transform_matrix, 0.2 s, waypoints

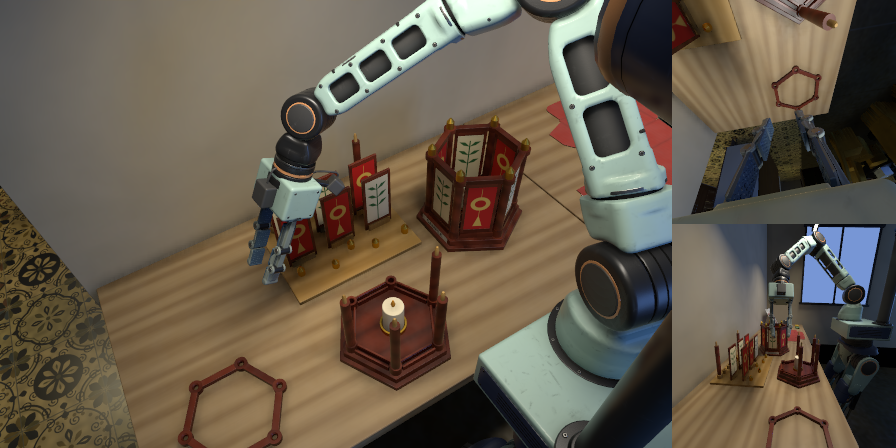R 424 359 292, -6 48 -88, -99 -12 1, 41. Base. Camera -135 446 984, 61 -25 -75, -48 -87 -10
matrix: 0.099 -0.993 -0.061 0.424 -0.871 -0.116 0.477 0.359 -0.481 0.007 -0.877 0.292; gripper: 0.041
base: 0.000 0.000 0.000

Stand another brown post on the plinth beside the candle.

matrix: 0.050 -0.998 -0.023 0.473 -0.883 -0.055 0.466 0.343 -0.466 -0.003 -0.885 0.284
